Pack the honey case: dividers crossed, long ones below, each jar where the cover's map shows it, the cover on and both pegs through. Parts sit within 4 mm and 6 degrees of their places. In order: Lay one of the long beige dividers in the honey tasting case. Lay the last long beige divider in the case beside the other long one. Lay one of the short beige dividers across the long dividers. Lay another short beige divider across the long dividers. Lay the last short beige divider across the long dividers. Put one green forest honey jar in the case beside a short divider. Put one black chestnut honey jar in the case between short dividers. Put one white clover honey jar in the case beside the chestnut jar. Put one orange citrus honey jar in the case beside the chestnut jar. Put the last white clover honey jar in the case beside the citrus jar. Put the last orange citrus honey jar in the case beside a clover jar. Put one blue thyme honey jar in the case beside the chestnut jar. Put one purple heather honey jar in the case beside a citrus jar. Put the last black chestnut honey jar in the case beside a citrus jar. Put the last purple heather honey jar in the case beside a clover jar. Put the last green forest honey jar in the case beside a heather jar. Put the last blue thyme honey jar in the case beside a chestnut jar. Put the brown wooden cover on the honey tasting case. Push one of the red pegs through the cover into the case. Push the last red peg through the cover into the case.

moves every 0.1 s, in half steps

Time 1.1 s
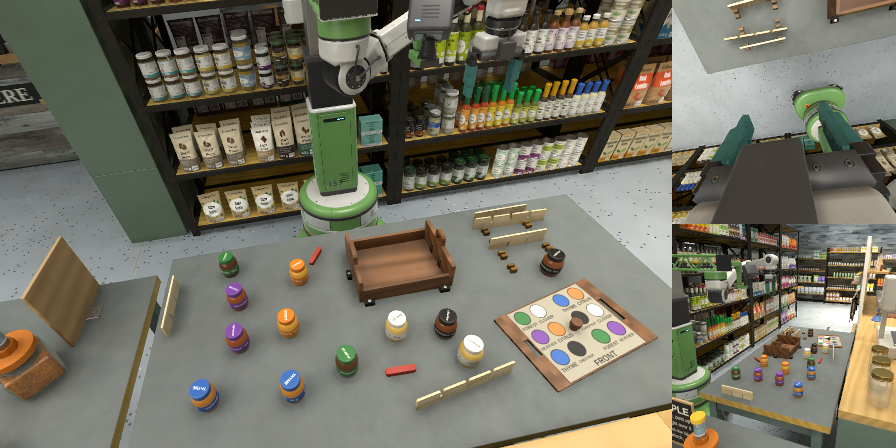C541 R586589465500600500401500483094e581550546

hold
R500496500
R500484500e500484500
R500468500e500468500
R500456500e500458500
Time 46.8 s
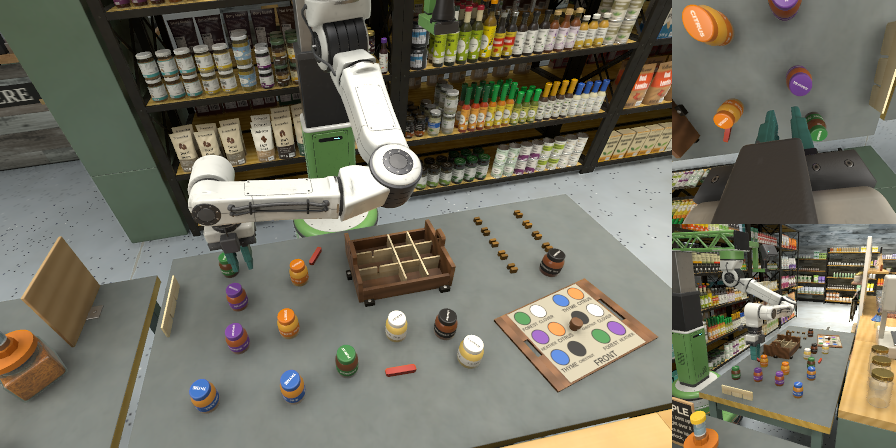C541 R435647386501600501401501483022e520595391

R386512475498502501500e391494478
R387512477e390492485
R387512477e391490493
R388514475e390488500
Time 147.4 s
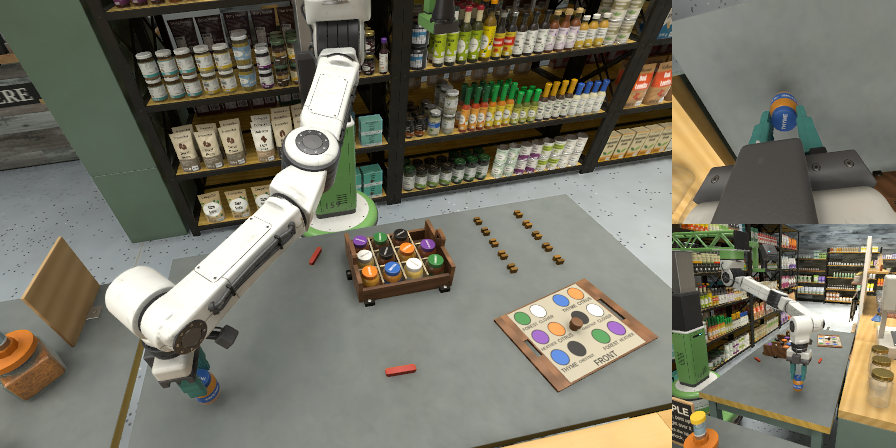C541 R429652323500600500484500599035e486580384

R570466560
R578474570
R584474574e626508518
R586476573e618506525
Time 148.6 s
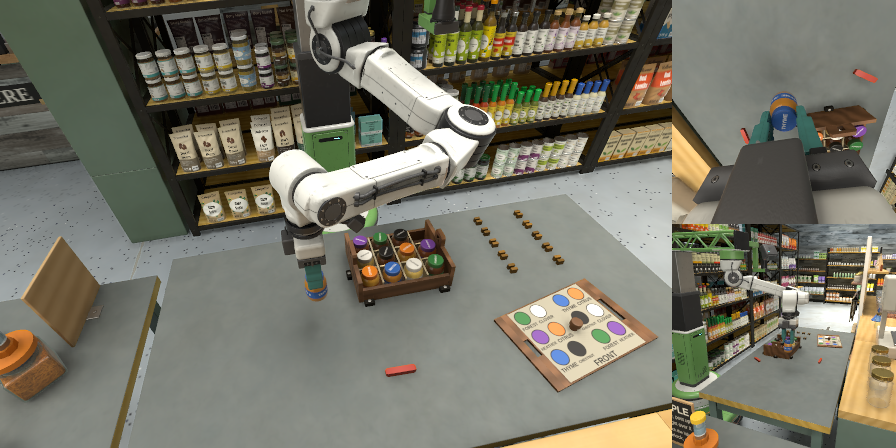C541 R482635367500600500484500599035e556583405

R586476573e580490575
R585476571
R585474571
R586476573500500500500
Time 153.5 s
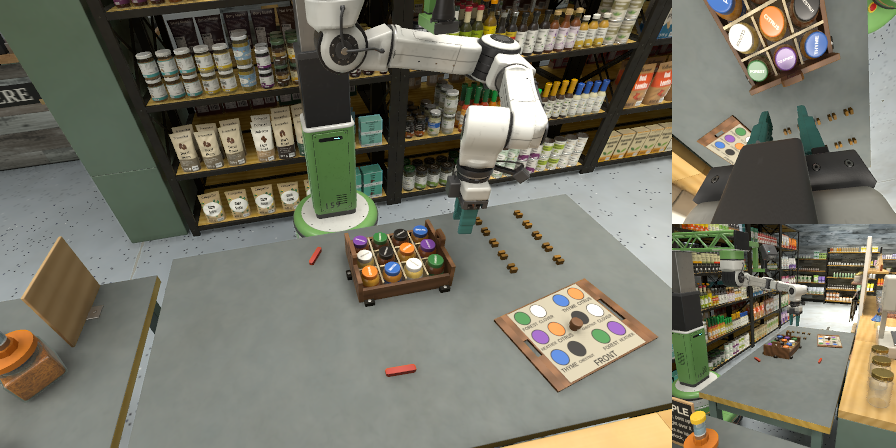C541 R563637398500600500506500600038e591573476

R584524425499528498500e500500446
R584530425499528498500e497506445
R583534427499530498500e494510438
R582534425500530500500e490512433
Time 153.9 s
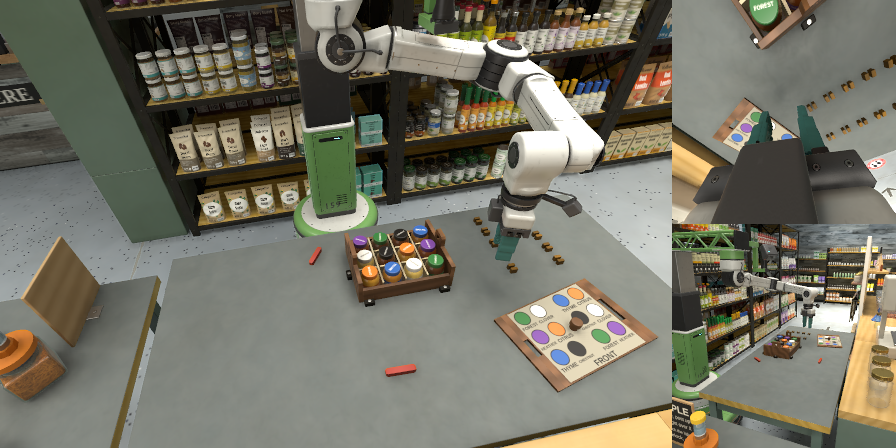C541 R581643382500600500527500596038e590573463

R582534425499528498500e486512428
R582534425497528499500e482512423
R581536428497528499500
R581536428499528498500
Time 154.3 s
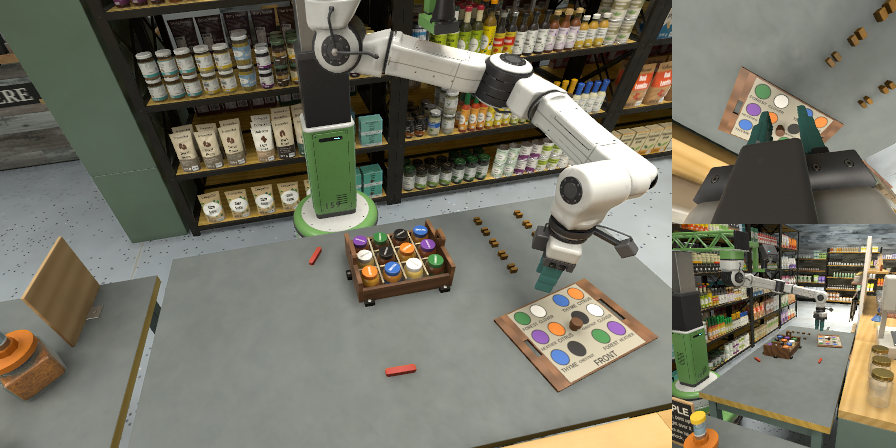C541 R596649368499600500544500590038e586576446

R572536434499524498500
R558534446499518498500
R538530467499510498500
R521526483
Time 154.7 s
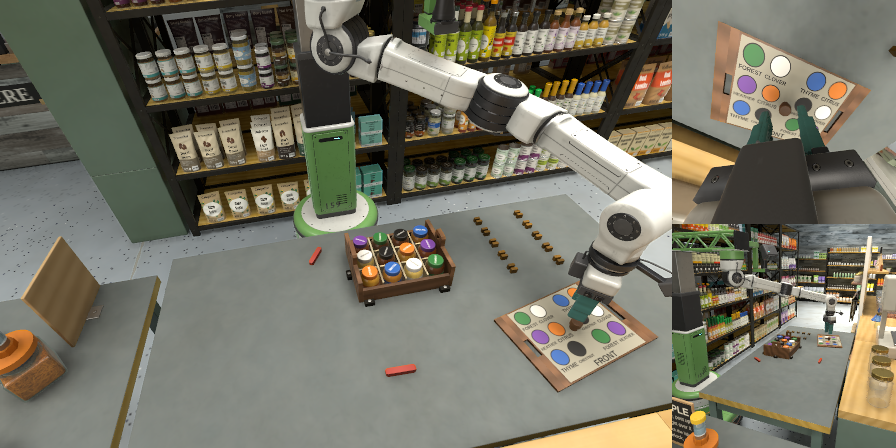C541 R610656354499600500558501581038e576579427

R510516494
hold
R500500500499500498500
hold
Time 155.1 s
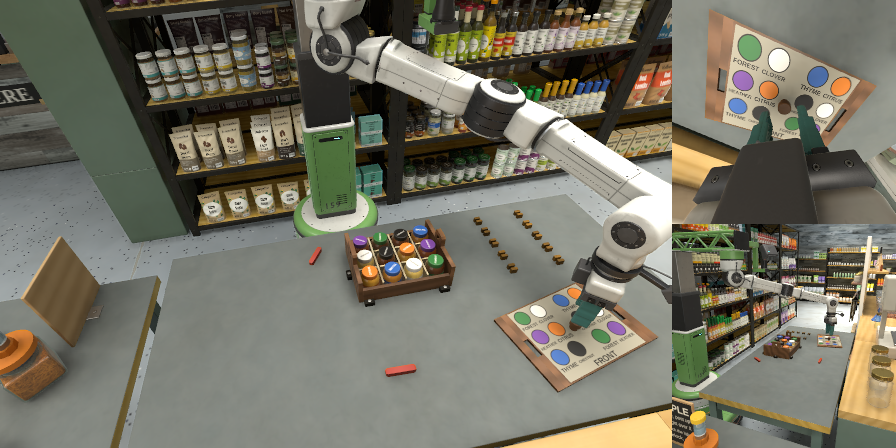C541 R611658353499600500558500581038e575580425

hold
R501500502
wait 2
R500500500
hold
R500502500
R500512500
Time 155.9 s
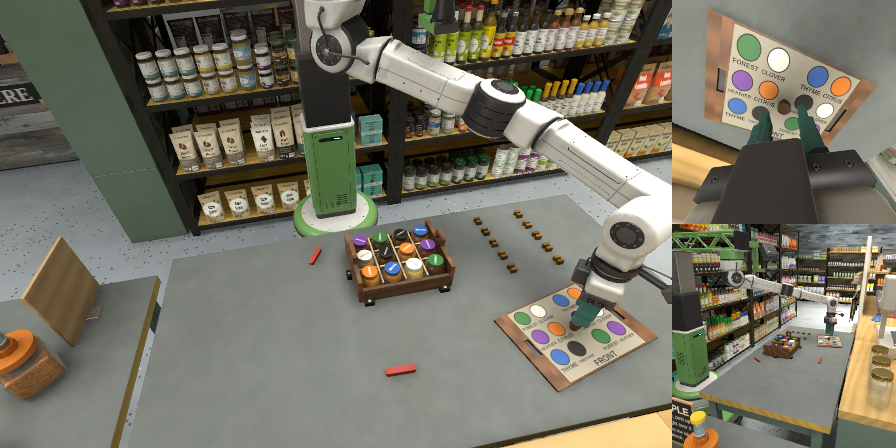C541 R611659354500600500558500581038e575580425

R500524500
R500536500
R502542499500500500462
R500536500
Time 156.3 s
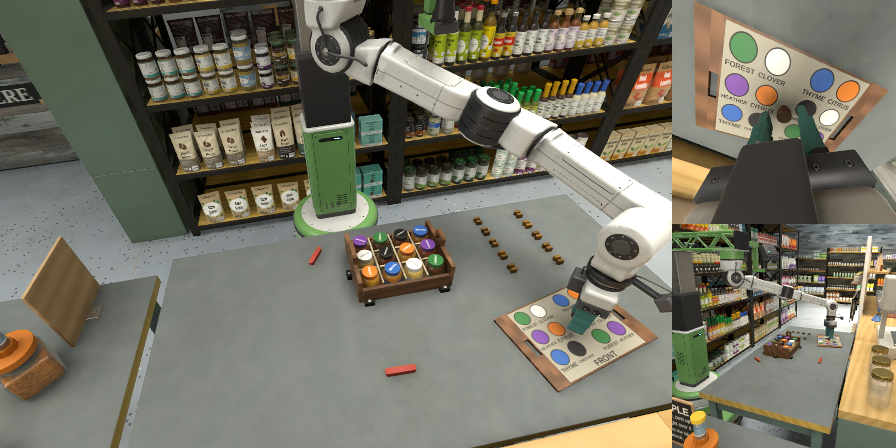C541 R611664353500600500558500581038e571584422

R500522500
R502510499
hold
R498500501
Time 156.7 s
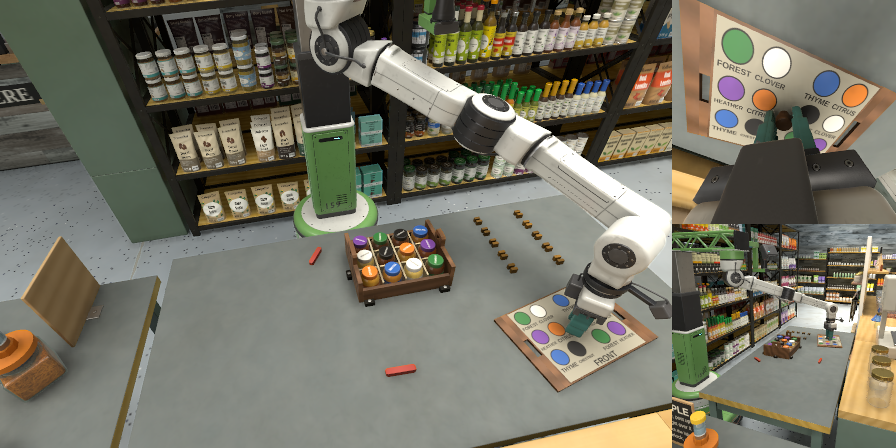C541 R612669353500600500558500581022e569586420

hold
hold
hold
R500482500
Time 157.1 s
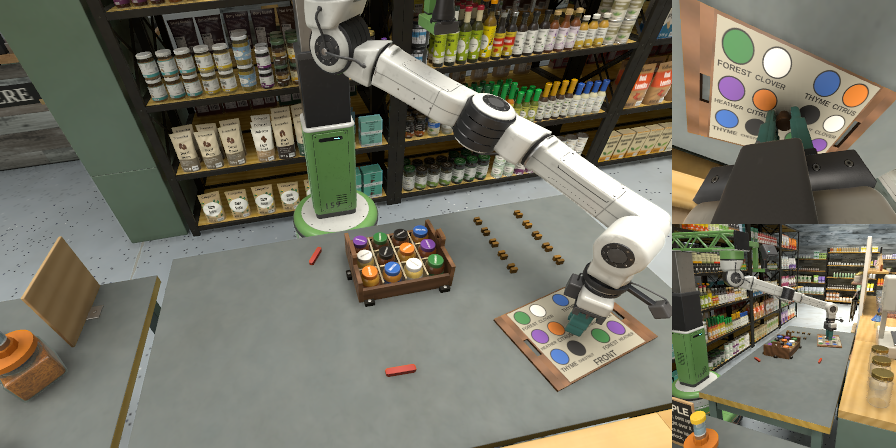C541 R611669354500600500558500581021e569586420

R498462501
R493432503500498500500
R484412509500494500500e546452550
R472410516500484500500
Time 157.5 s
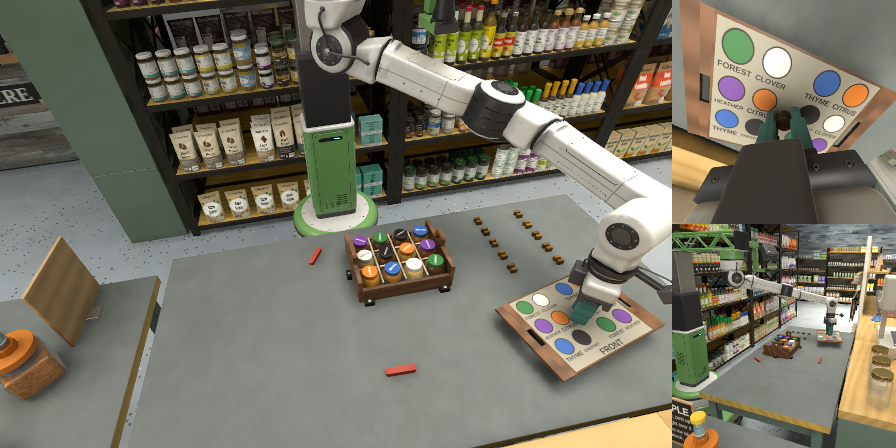C541 R610657354500600500557500582021e576580428

R460426523500472500500
R456446525501464502500
R460460523501462502500
R461472520501460502500
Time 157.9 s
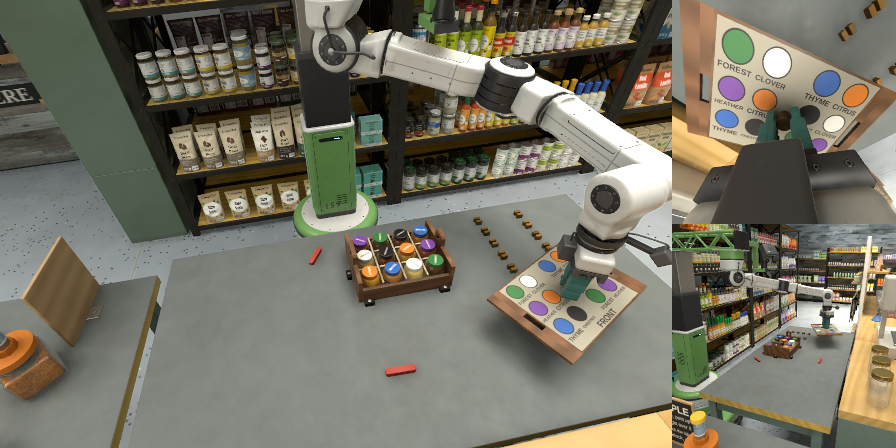C541 R602645359500600500536500593021e583574439

R461476520500460500500e515488531
R461478520500460500500e513488531
R461482520500460500500e511490526
R461486520501460502500
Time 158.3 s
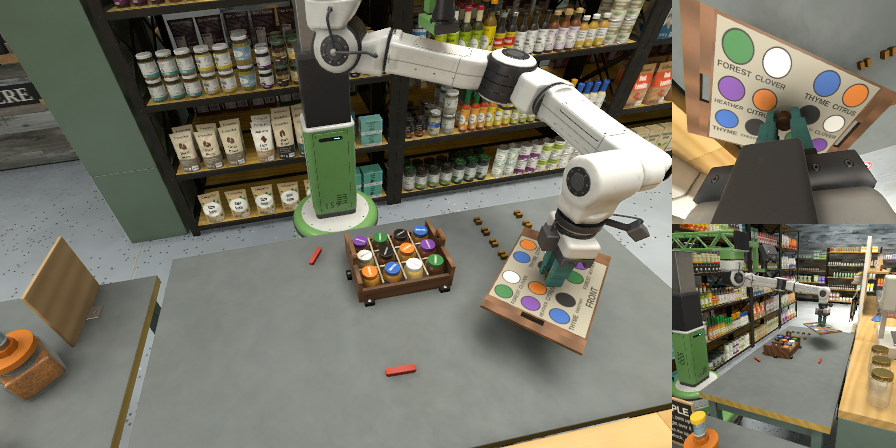C541 R594641363501600500507500600021e586572445

R462488522501460502500
R463488521500460500500
R461490520500460500500
R461492520501460502500
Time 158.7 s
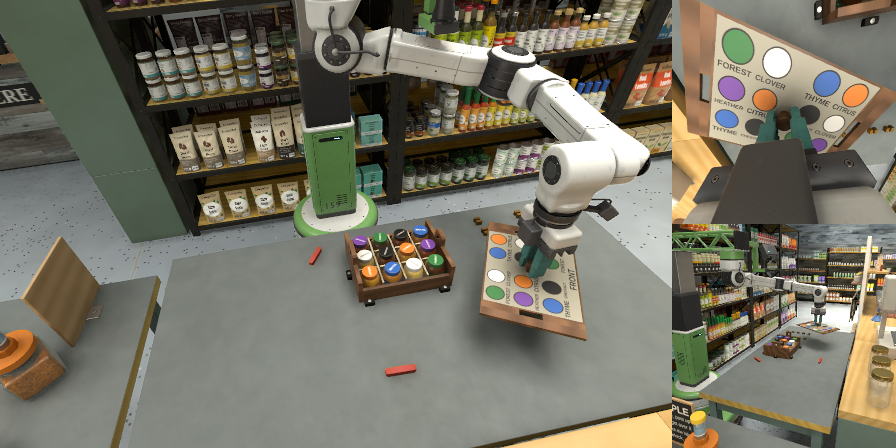C541 R586638368501600500478500597021e588572450

R461494520501462502500e504498516
R463494521500462500500
R462494522500460500500
R461496520500460500500
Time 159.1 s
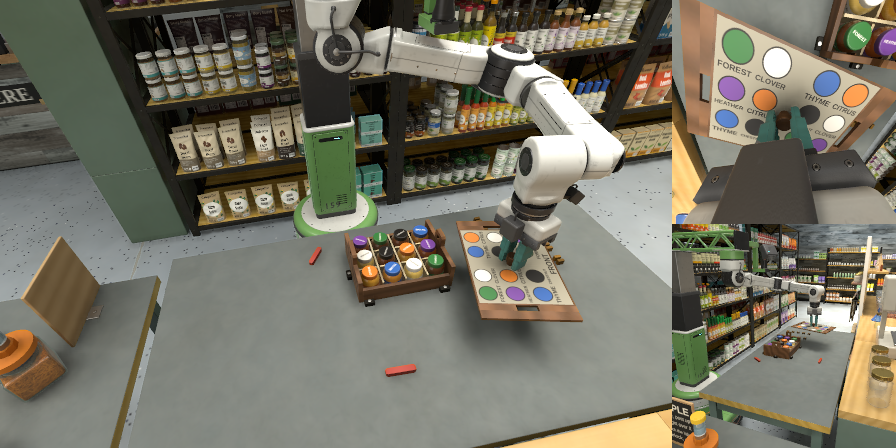C541 R577638372500600500451500587021e588572454

R461496520500460500500
R461496520500460500500
R462498522501460502500e501500508
R463498521501460502500e501500508
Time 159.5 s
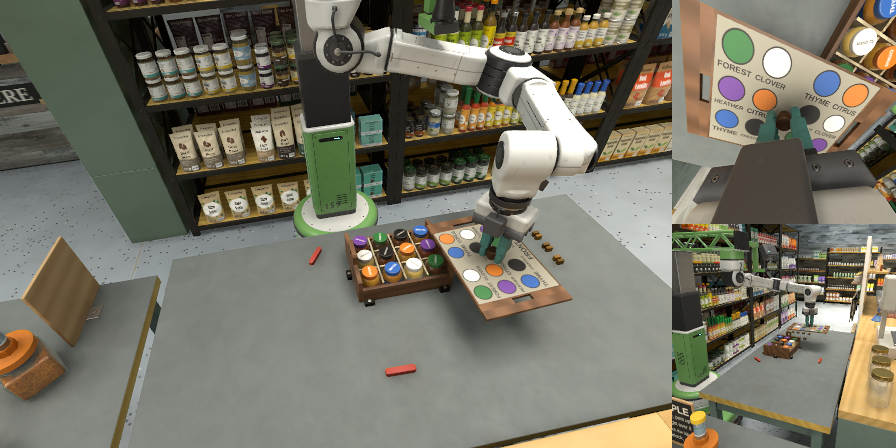C541 R569637377500600500427500569021e589574457

R463498521500460500500
R461498520500460500500
R461498520500460500500
R461498520500460500500
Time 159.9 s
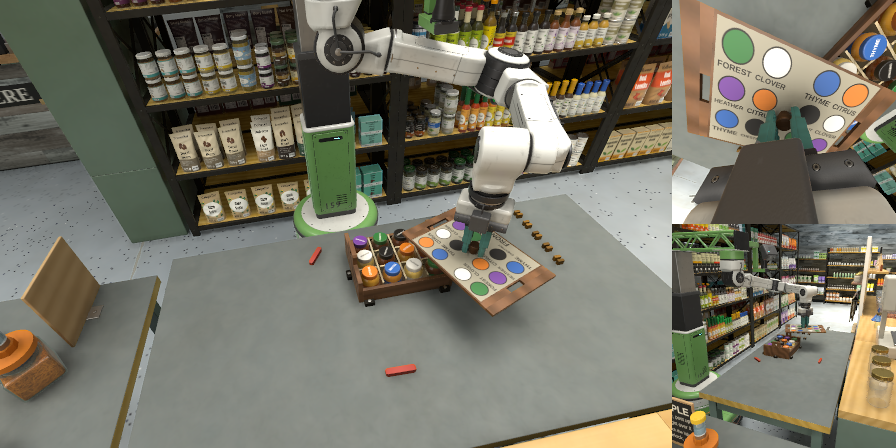C541 R561637381500600500410500544021e589576459

R462498522500460500500
R463498521500460500500
R463498520501460502500
R461500520501462502500e498508501
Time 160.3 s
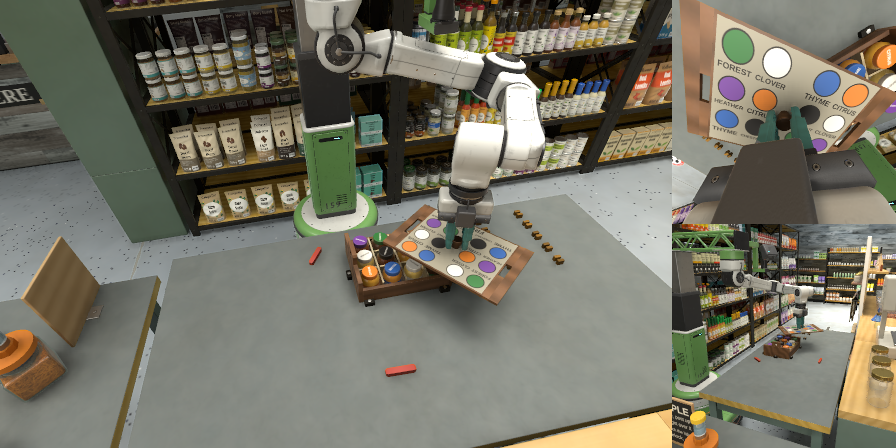C541 R555637385501600500402501520021e588579461

R461500520500462500500
R462498522500460500500
R461498520500460500500
R461498520500460500500
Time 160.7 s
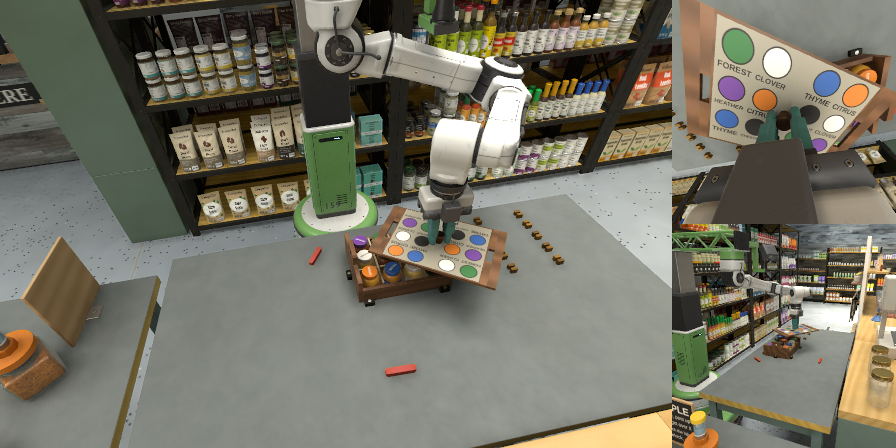C541 R545637390500600500401500487021e588582461

R461498520500460500500
R462498522501460502500
R461500520501462502500
R461500520500460500500
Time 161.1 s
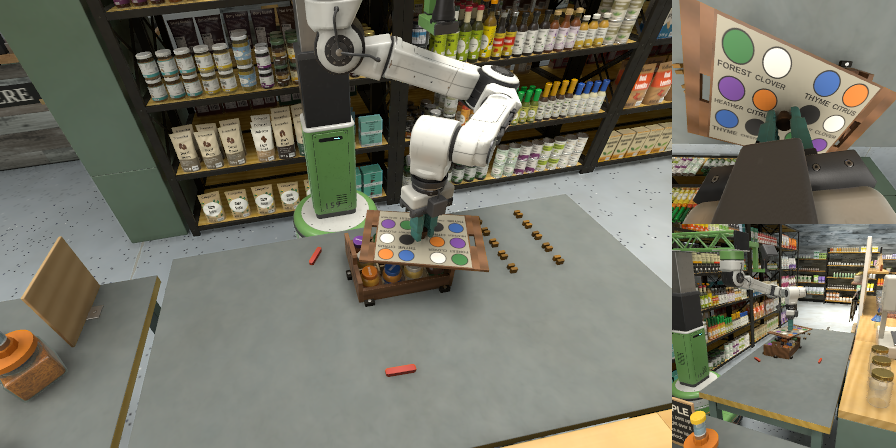C541 R537637395500600500409500459021e586586461

R461500520500460500500e493514492
R458506524500464500500e498500490
R458512524500470500500e499494487
R468516517500482500500e498498490
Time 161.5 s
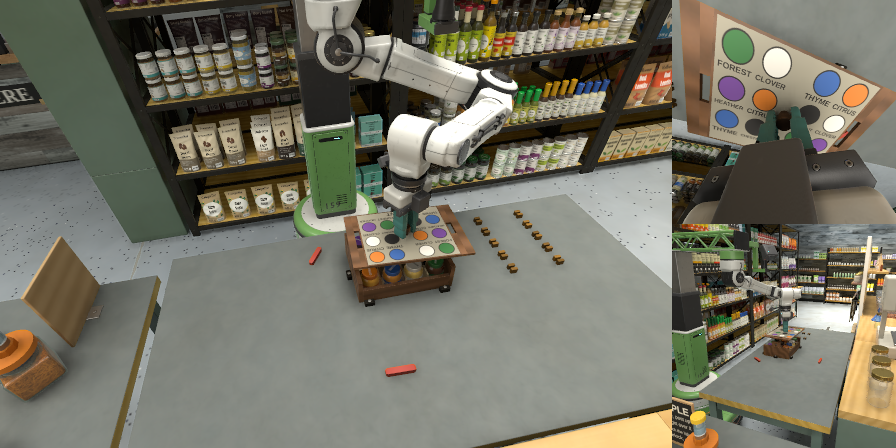C541 R530639399500600500421500439021e585588459

R480518510501492502500e496506495
R492512506
hold
R500498500
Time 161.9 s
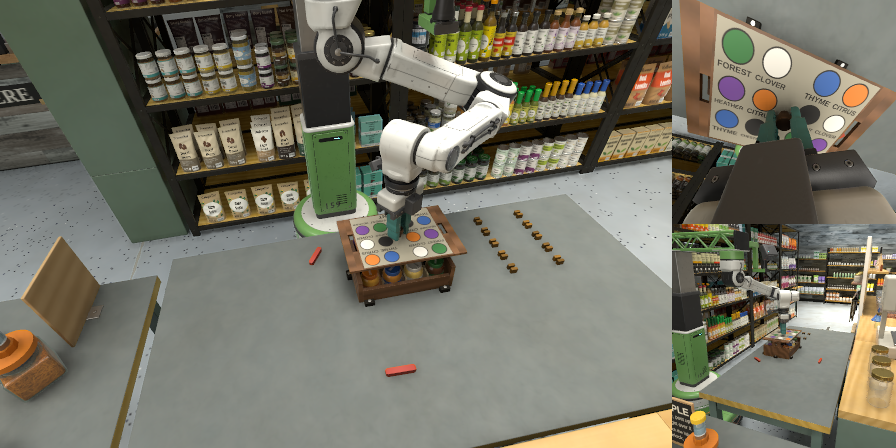C541 R526642401500600500425500434021e585589459

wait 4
R499506503
R499514503
R498518501499500498500
R500518500
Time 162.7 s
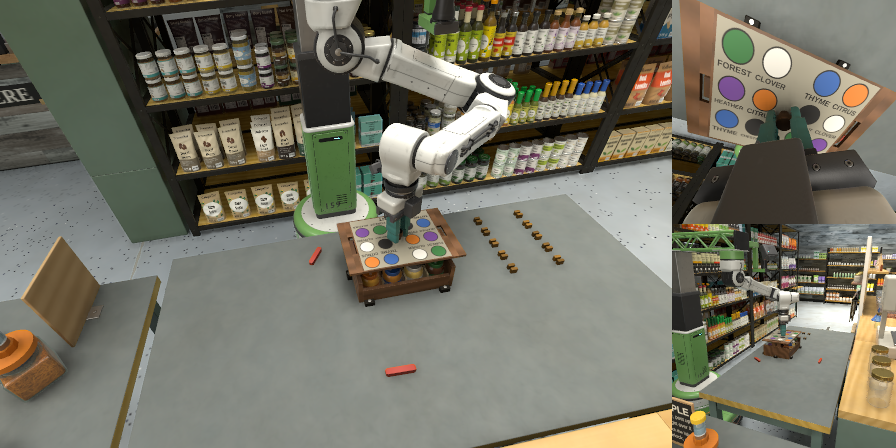C541 R526645401500600500425500434021e585590459

R500524500
R500528500
R501524502
R500518500
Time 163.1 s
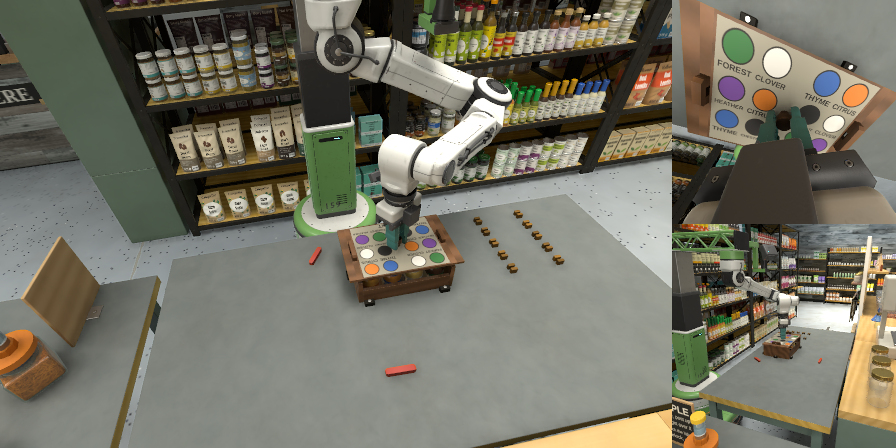C541 R526650401501600500425500434021e584593460

R500510500
hold
hold
R500500500500500500511
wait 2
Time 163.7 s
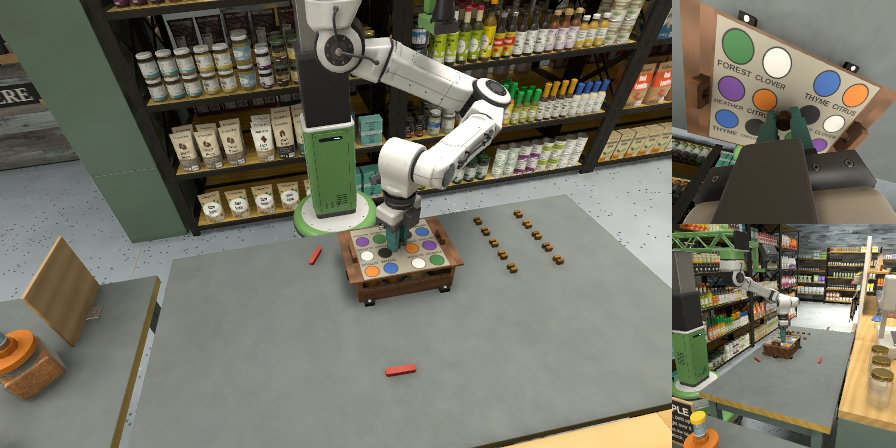C541 R526651401500600500425500434021e583594460

hold
hold
hold
R498492501
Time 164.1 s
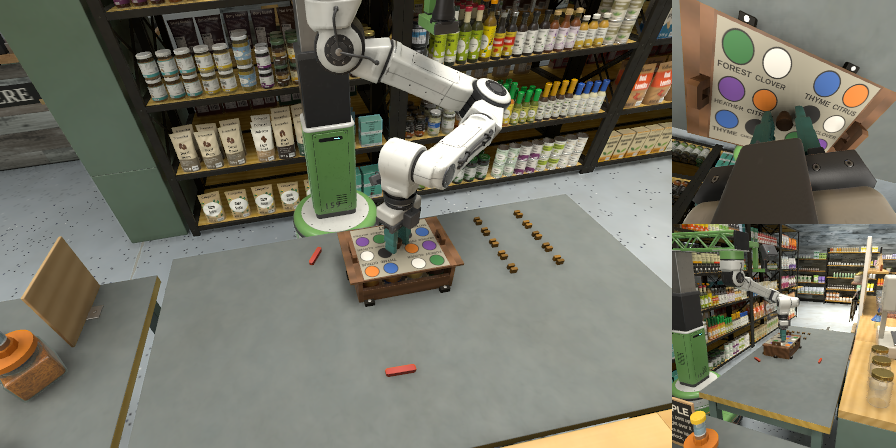C541 R526651401500600500425500434032e583594460

R498476501
R492458501500502500496
R477444503500508500500e505472470
R459448506500518500500
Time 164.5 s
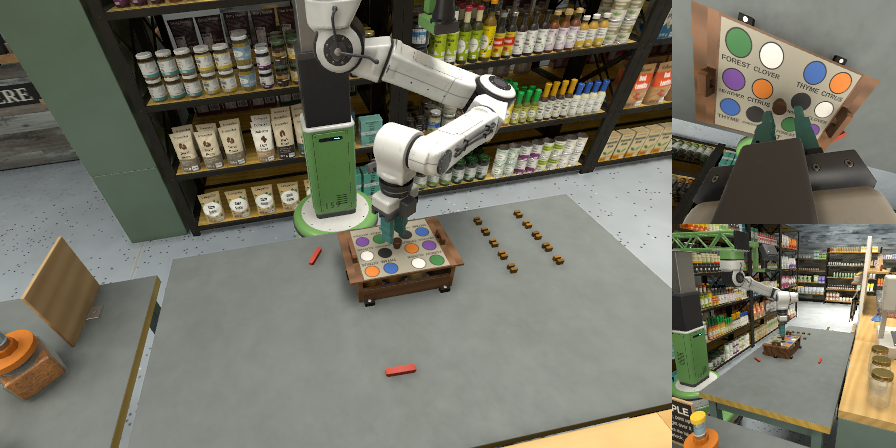C541 R523642401501600500422500437028e584590457

R447464507500530500500
R440482507502538499500
R438492508500540500500
R437498509501540502500
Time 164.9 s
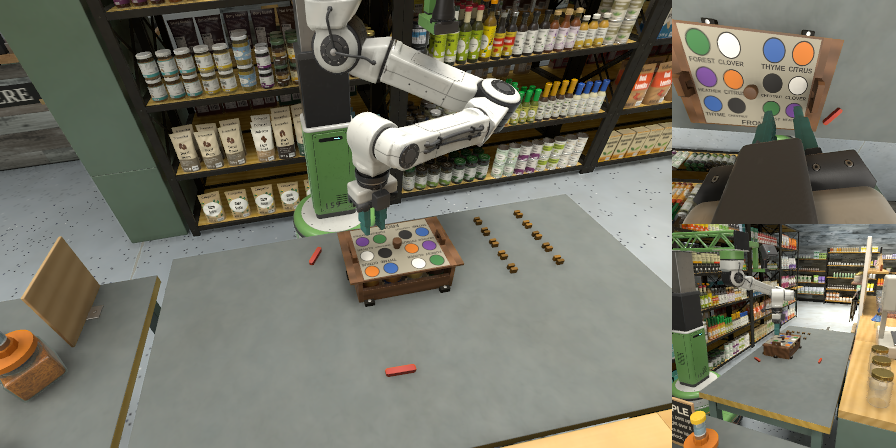C541 R510639403501600500408500460028e582588445

R437504509501540502500
R438508508500540500500
R438510508500540500500e470500437
R438512508500540500500
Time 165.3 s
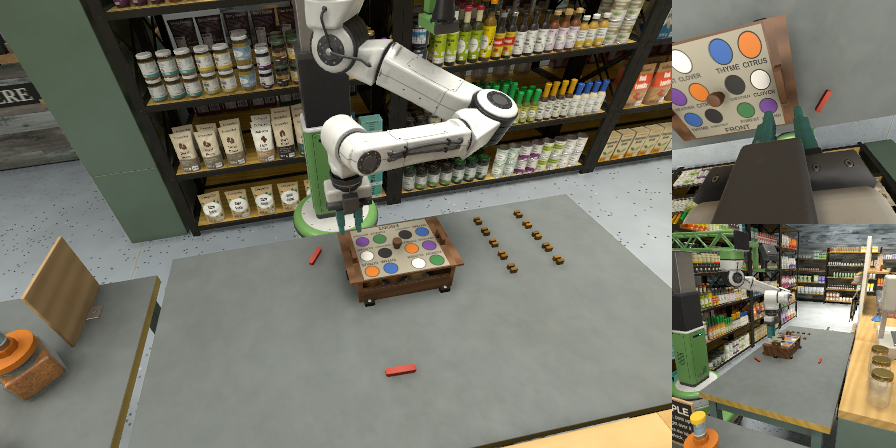C541 R499640405500600500401500485028e576589433

R438514508500540500500
R437518509500540500500
R437524509501538502500
R438534508501538502500
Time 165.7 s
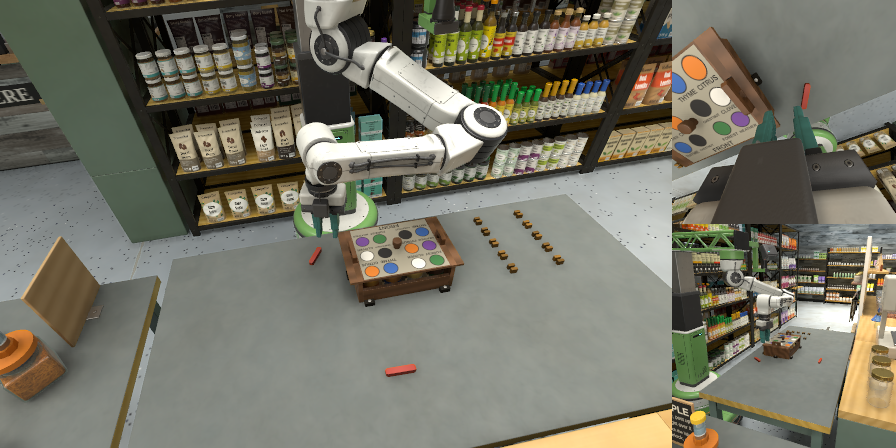C541 R484645407500600500402500517028e567591420

R440542507500538500500
R447554507500532500500
R457566507498522501500e464528480
R472564505498512501500e475524491
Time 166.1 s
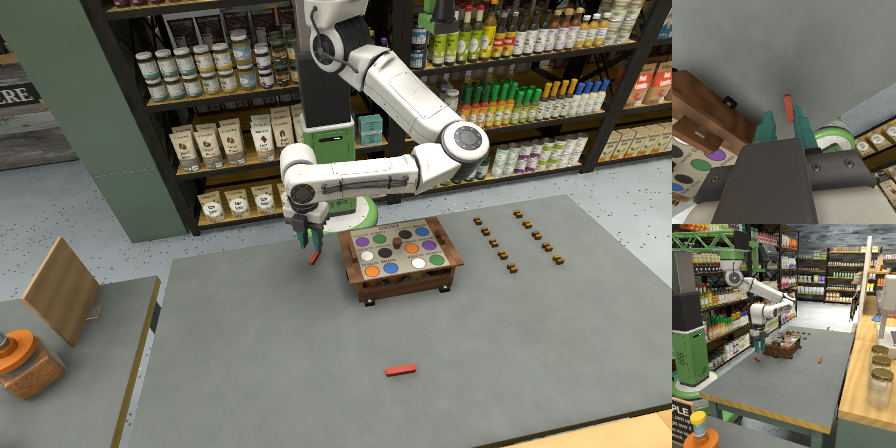C541 R474658408500600500407500537028e557597413

R486546502
R496526500
hold
R500502500
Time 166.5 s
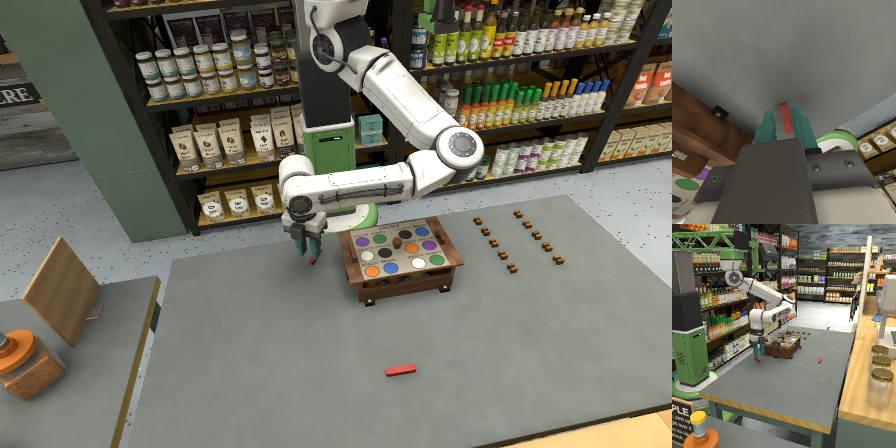C541 R473663408500600500407500538028e555599413

R500500500
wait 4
R500508500
R500518500
R502530499
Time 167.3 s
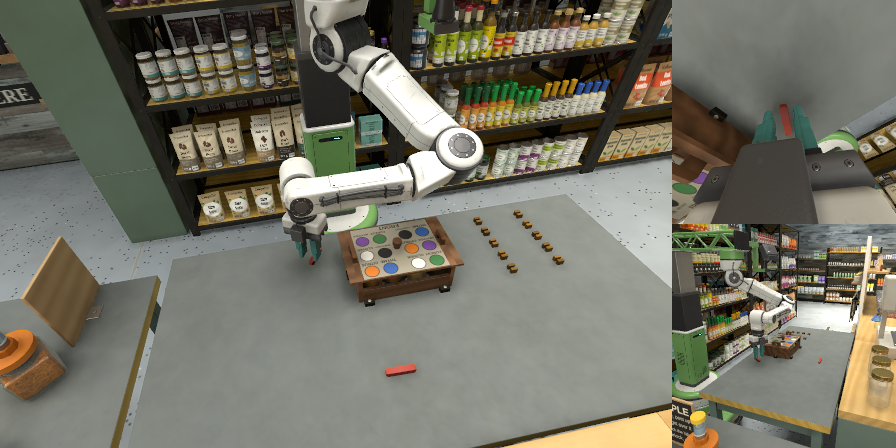C541 R472665408500600500407500538028e555600414

R503534501500500500472
R501528502
R500518500
R500508500
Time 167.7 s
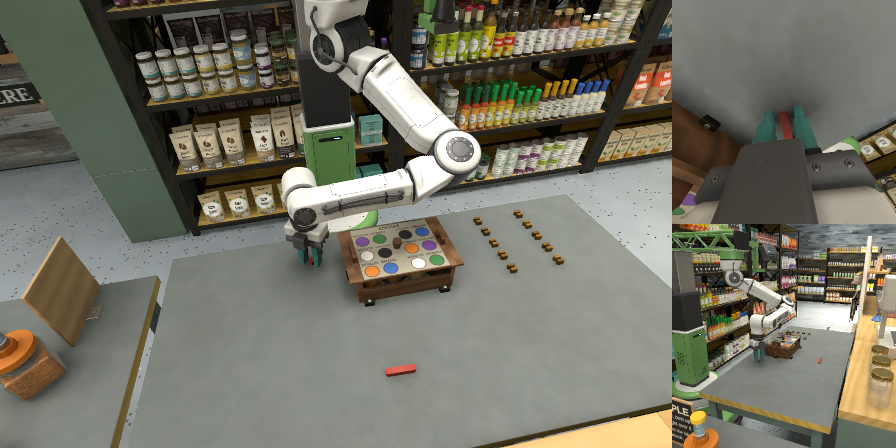C541 R473670408500600500407500538028e555603415

hold
hold
hold
hold
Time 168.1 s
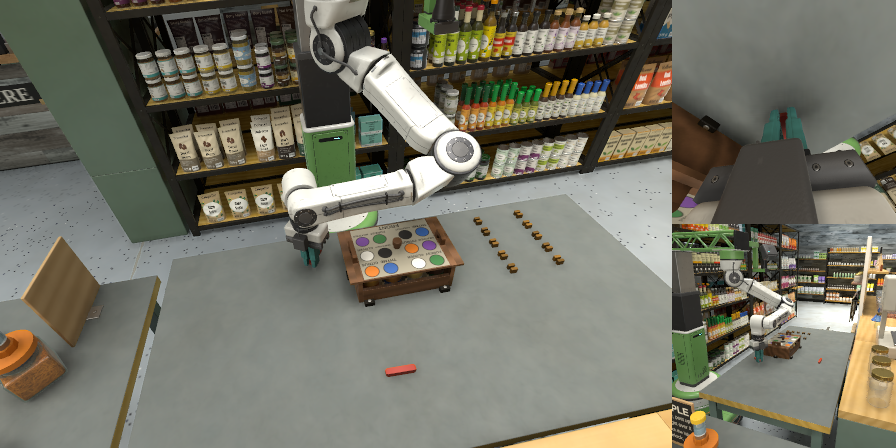C541 R473671408500600500407500538011e555603415

hold
R500484500
R500466500
R506440500
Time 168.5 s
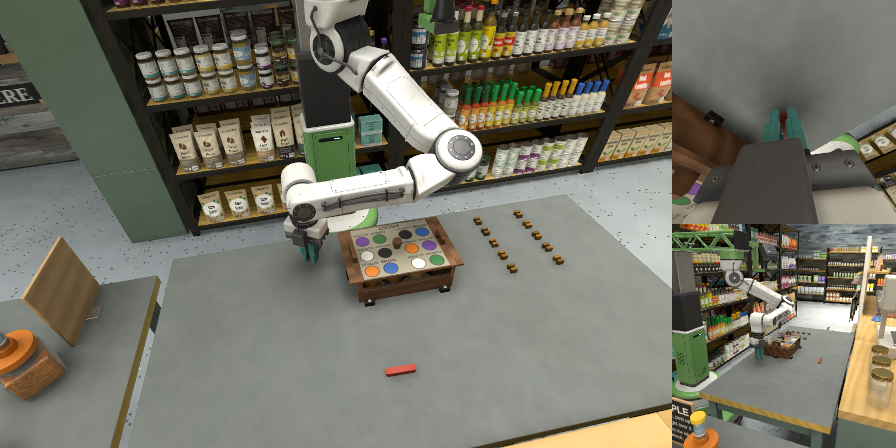C541 R473667408500600500407500538011e555602415

R514418498500504500500
R535408496502512499500e534438493
R552414496502522499500
R568430496500530500500
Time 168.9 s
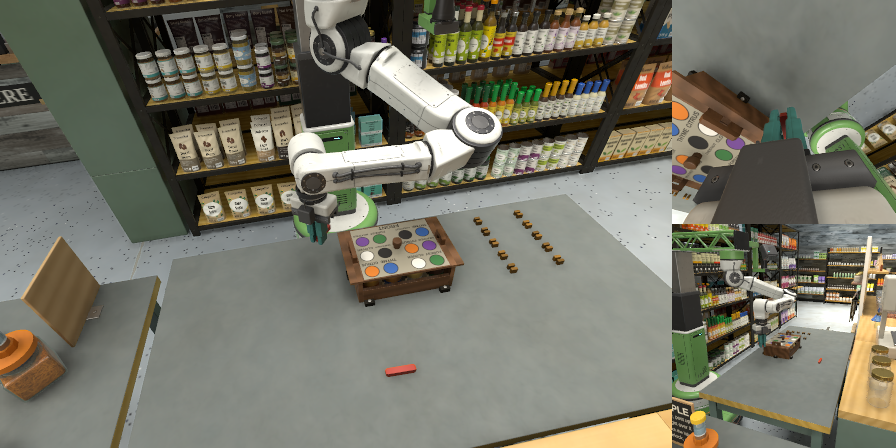C541 R481648408500600500412500548011e562590414

R574448496500536500500
R576464495500538500500
R578474494502538499500
R578484496500538500500
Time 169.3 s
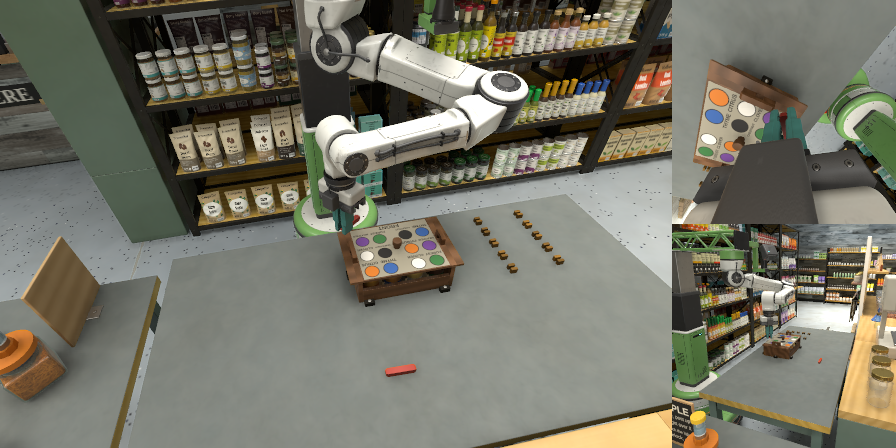C541 R497640406500600500429500570011e576577425

R578490494500538500500
R578492494500540500500
R578494494499540498500e535486581
R579498493499538498500e529508586
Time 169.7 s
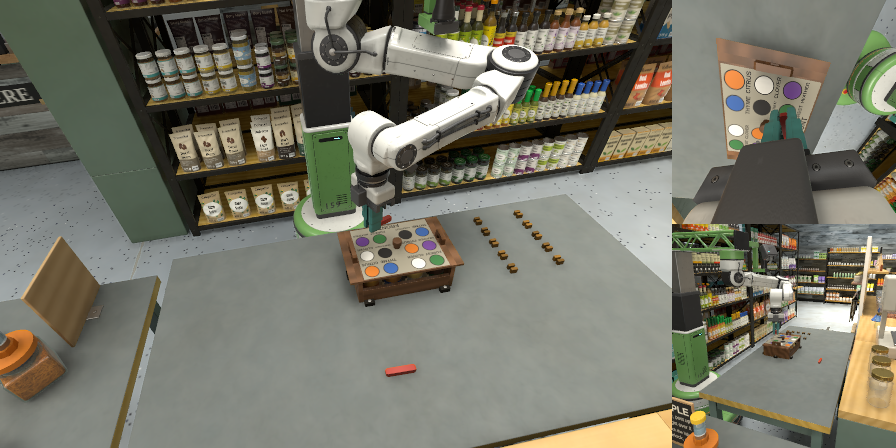C541 R512639405500600500448500586011e585570442

R579502492500538500500e522518586
R578508494500540500500e519504579
R576516495500538500500e513494564
R567530494499530498500
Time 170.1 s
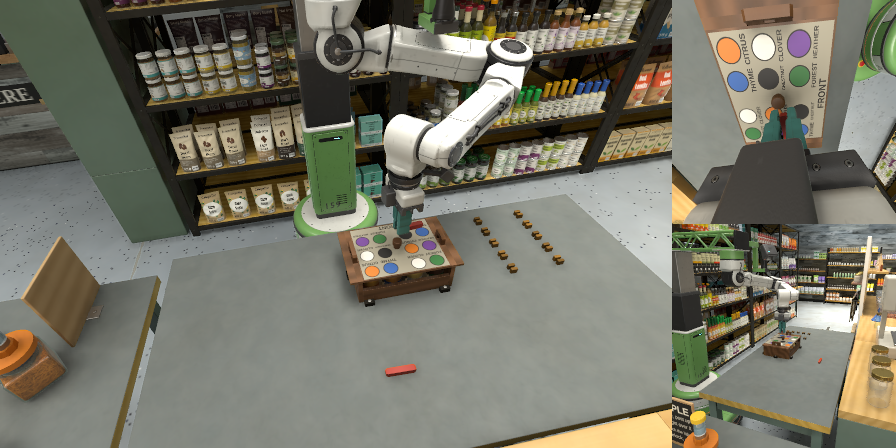C541 R530642403500600500476500597011e589571458

R552540496499522498500
R532538498500512500500
R513528499
R504516500
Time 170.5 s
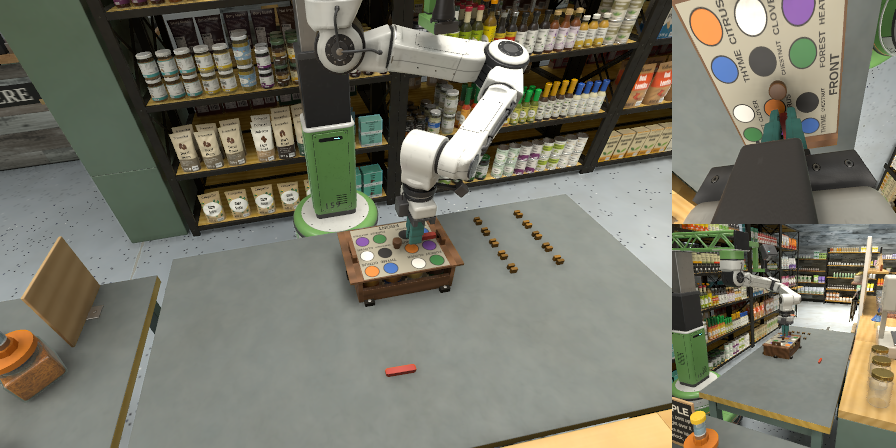C541 R536649403500600500484500599011e590573463

R500506500
hold
hold
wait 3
R503506501
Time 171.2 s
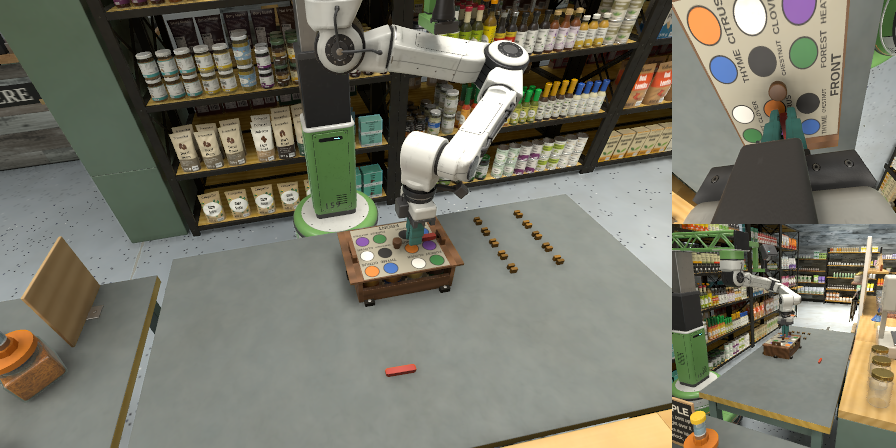C541 R536649403500600500484500599011e590574463

R507512501
R510512503
R512508502
R512502502
